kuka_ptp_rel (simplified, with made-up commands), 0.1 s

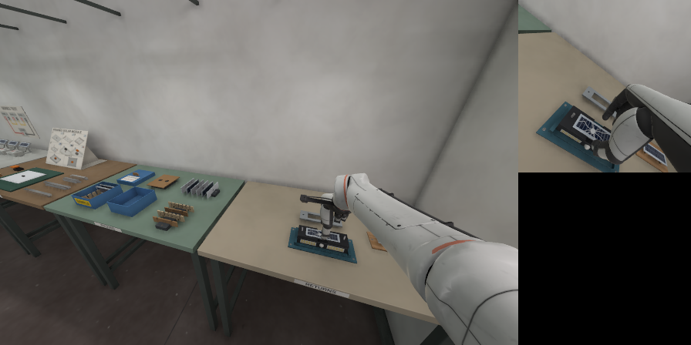R joints 0 -14 120 -18 42 1, 561 1 91, 3 0 -100, 99 -13 3, 32, tips 22 29 177, 22 104 178, 9 62 106, -14 57 94, -31 56 85. Torso joints 279. Base. Camera 31 171 576, 88 14 -45, 15 -99 0

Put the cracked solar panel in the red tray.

PTP_REL {A1 0.05, A2 0.12, A3 0.22, A4 0.11, A5 -0.40, A6 0.10}
GRIP(30.3)
SET_thumb({thumb_x -0.1, thumb_y 3.0, thumb_z -0.2})
SET_index({index_x 0.1, index_y -2.2, index_z 0.0})
